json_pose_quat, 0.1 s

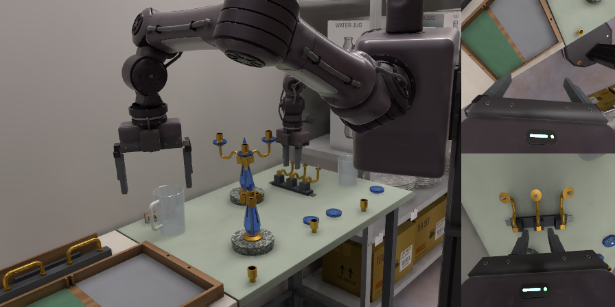R 454 -433 90, 2 5 -100, -94 33 0, 39. L 440 358 318, 0 0 -100, -84 -55 0, 110. Base. Camera -75 1038 638, 44 -85 -30, -89 -44 -6
{"right": {"position": [0.454, -0.433, 0.090], "rotation": [0.023, -0.578, 0.815, 0.015], "gripper": 0.039}, "left": {"position": [0.440, 0.358, 0.318], "rotation": [0.000, 0.880, -0.475, -0.001], "gripper": 0.110}, "base": [0.000, 0.000, 0.000]}

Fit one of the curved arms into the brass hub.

{"right": {"position": [0.454, -0.434, 0.085], "rotation": [0.023, -0.575, 0.818, 0.016]}, "left": {"position": [0.441, 0.358, 0.318]}}
